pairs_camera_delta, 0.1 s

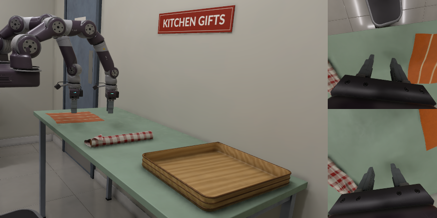R -317 7 1617, -9 97 21, -33 -23 91, 47. L -505 5 1546, -8 97 21, -34 -22 91, 47. Base. Camera 444, 8 -98 -18

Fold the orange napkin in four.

R: position x=+0 y=+0 z=+1 | L: position x=+0 y=+0 z=+1 | base forward=+11 left=+58 turn_left=-2.8
